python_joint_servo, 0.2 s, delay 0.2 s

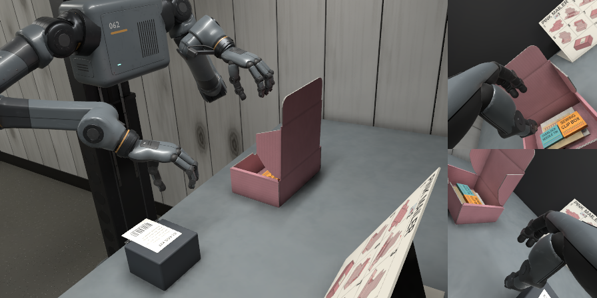R joints -5 74 -18 128 63 -30 5, 499 -238 146, 17 21 -96, 78 57 26, 61, tips 17 4 124, 27 80 125, 6 82 125, -16 84 121. L joints 16 14 -39 132 -19 -97 42, 500 73 270, 28 2 -96, -96 -4 -28, 53, tips 17 -13 124, 27 -82 125, 6 -83 124, -16 -83 121. Torso joints 693. Base. Camera 1158 -808 627, -60 68 -43, 77 63 -8
right.servo_j([-0.092, 1.293, -0.322, 2.228, 1.096, -0.517, 0.087])
right.gripper.move(0.061)
right.move_thumb(0.017, 0.004, 0.124)
right.move_index(0.027, 0.080, 0.125)
right.move_middle(0.006, 0.082, 0.125)
right.move_ring(-0.016, 0.084, 0.121)
left.servo_j([0.276, 0.238, -0.686, 2.299, -0.325, -1.696, 0.737])
left.gripper.move(0.053)
left.move_thumb(0.017, -0.013, 0.124)
left.move_index(0.027, -0.082, 0.125)
left.move_middle(0.006, -0.083, 0.124)
left.move_ring(-0.016, -0.083, 0.121)
torso.move(0.693)
base.move(0.000, 0.000, 0.000)

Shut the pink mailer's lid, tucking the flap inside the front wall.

right.servo_j([0.119, 1.231, -0.429, 2.078, 1.676, -0.544, -0.545])
right.gripper.move(0.037)
right.move_thumb(0.017, 0.021, 0.124)
right.move_index(0.026, 0.072, 0.125)
right.move_middle(0.006, 0.072, 0.125)
right.move_ring(-0.015, 0.072, 0.121)
left.servo_j([0.467, 0.218, -0.609, 2.286, -0.254, -1.798, 0.709])
left.gripper.move(0.048)
left.move_thumb(0.017, -0.016, 0.124)
left.move_index(0.027, -0.079, 0.125)
left.move_middle(0.006, -0.081, 0.124)
left.move_ring(-0.016, -0.080, 0.121)
